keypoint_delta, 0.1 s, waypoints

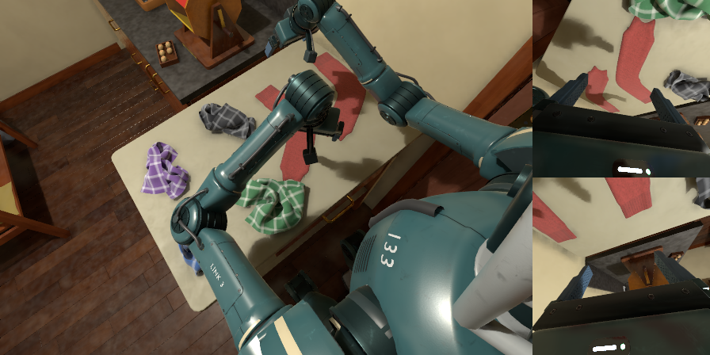R 15 482 656, -29 81 51, -88 -1 -48, 110. L 58 500 359, 9 94 34, -96 -1 27, 110. Base. Camera 1505, -8 90 43, 100 9 0

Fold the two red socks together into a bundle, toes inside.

R515513511488497497511499509 L511511511516497500485499508 B500499500
